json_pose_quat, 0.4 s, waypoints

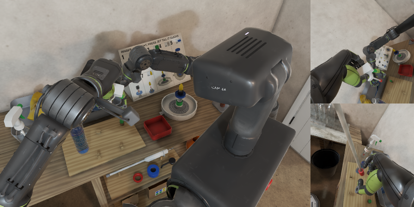R 469 14 1107, -11 19 -98, 68 73 6, 23, tips 16 21 106, 17 72 107, 7 45 68, -10 41 60, -22 40 54. L 344 82 1321, 41 -35 -84, -31 82 -49, 22, tips 18 -27 124, 21 -65 126, 3 -63 125, -12 -62 121, -27 -60 109. Base. Camera -39 350 1694, 48 -55 -68, -75 -67 1
{"right": {"position": [0.469, 0.014, 1.107], "rotation": [0.085, -0.362, -0.926, -0.068], "gripper": 0.023, "thumb": [0.016, 0.021, 0.106], "index": [0.017, 0.072, 0.107], "middle": [0.007, 0.045, 0.068], "ring": [-0.010, 0.041, 0.060], "little": [-0.022, 0.040, 0.054]}, "left": {"position": [0.344, 0.082, 1.321], "rotation": [0.169, -0.208, 0.938, -0.222], "gripper": 0.022, "thumb": [0.018, -0.027, 0.124], "index": [0.021, -0.065, 0.126], "middle": [0.003, -0.063, 0.125], "ring": [-0.012, -0.062, 0.121], "little": [-0.027, -0.060, 0.109]}, "base": [0.000, 0.000, 0.000]}

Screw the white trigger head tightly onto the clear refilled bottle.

{"right": {"position": [0.471, 0.010, 1.134], "gripper": 0.021, "thumb": [0.017, 0.022, 0.106], "middle": [0.007, 0.044, 0.073], "ring": [-0.010, 0.041, 0.065], "little": [-0.021, 0.039, 0.058]}, "left": {"position": [0.344, 0.082, 1.320], "rotation": [0.167, -0.209, 0.938, -0.222], "gripper": 0.007, "thumb": [0.019, -0.058, 0.112], "index": [0.021, -0.044, 0.118], "middle": [0.004, -0.055, 0.122], "ring": [-0.011, -0.058, 0.120]}}
